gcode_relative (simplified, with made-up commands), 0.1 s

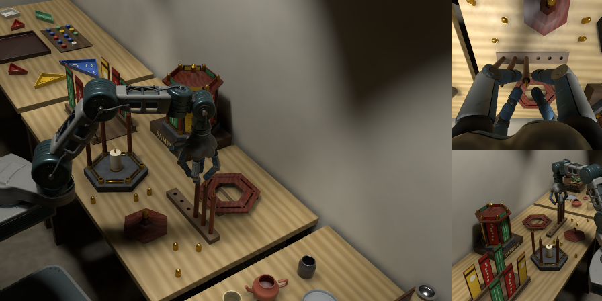R 513 -381 212, 0 0 -100, 80 60 0, 32, tips 0 -25 157, 26 0 158, 0 25 157, -25 0 158. Base. Camera -358 -1305 1269, 58 55 -60, 72 -69 8

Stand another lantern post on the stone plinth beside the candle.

G91 G1 X-0.2 Y0.4 Z-16.6 A0.0 B0.0 C0.0 S31.4
